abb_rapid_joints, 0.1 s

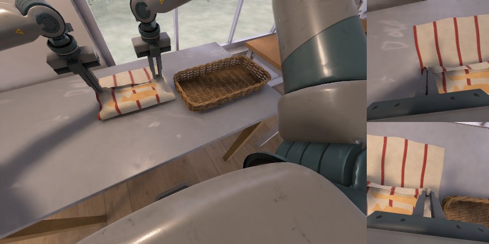R joints 120 24 -123 99 -71 66 -115, 640 -122 75, 13 0 -99, 0 -100 0, 16. L joints 101 31 -94 98 -87 87 -113, 645 132 75, 12 0 -99, 0 -100 0, 2. Torso joints 600. Base. Camera 121 -28 453, 51 -22 -83, -40 -92 0
T_ROB_R: MoveAbsJ [120.2,24.1,-122.6,99.0,-71.4,65.7,-115.1], vmax, fine, tool0;
T_ROB_R: g_MoveTo 16.0;
T_ROB_L: MoveAbsJ [101.1,30.7,-93.9,98.4,-87.2,87.5,-112.6], vmax, fine, tool0;
T_ROB_L: g_MoveTo 2.2;
Set_torso [600.2];
Set_base [0.0,0.0,0.0];

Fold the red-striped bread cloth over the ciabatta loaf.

T_ROB_R: MoveAbsJ [119.3,24.1,-123.4,99.4,-74.0,63.7,-113.6], vmax, fine, tool0;
T_ROB_R: g_MoveTo 28.3;
T_ROB_L: MoveAbsJ [100.0,30.9,-94.5,98.7,-89.8,85.7,-112.3], vmax, fine, tool0;
T_ROB_L: g_MoveTo 28.2;
